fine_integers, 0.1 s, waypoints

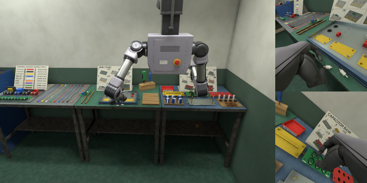R 460 -309 1006, 0 0 -100, 100 0 0, 3, tips 15 33 124, 22 60 126, 5 43 75, -11 40 66, -27 38 60. L 257 438 815, 33 -23 -91, -42 -90 8, 11, tips 16 -28 108, 23 -65 109, 5 -43 74, -11 -40 66, -27 -38 59. Base. Camera -1225 138 1599, 91 6 -40, 6 -100 -1
46004,-30918,100625,-22252,-22169,62,344,1516,3307,12418,2154,5956,12570,500,4346,7464,-1128,3986,6641,-2703,3758,5978,25739,43819,81512,28594,-6161,5709,1090,1553,-2831,10788,2256,-6525,10930,500,-4317,7383,-1130,-4004,6596,-2704,-3758,5918,0,0,0

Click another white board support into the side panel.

46002,-30931,100630,-22389,-22106,106,364,1564,3268,12461,2143,6025,12521,500,4329,7427,-1129,3986,6651,-2705,3758,5997,26492,43750,80925,28731,-6073,5536,1098,1557,-2812,10791,2238,-6483,10926,500,-4341,7298,-1134,-4002,6605,-2739,-3772,5803,-10,-8,-1
